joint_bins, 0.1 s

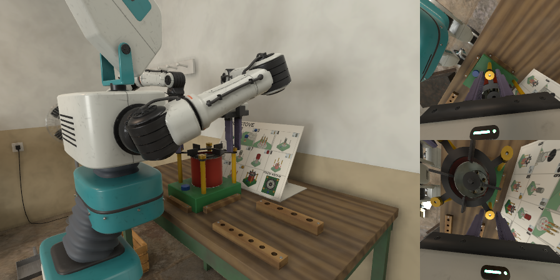R joints 113 17 -98 84 -68 91 -29, 468 -46 195, 0 0 -100, 100 9 0, 35. L joints 124 35 -99 123 119 -85 38, 321 106 193, 0 0 -100, 72 70 0, 34. Torso joints 320. Base. Camera -178 -694 398, 62 76 -18, 77 -64 -3

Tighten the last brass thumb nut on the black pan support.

124 128 132 128 124 130 86 69 135 126 120 128 131 134 167 68 129 128 128 128
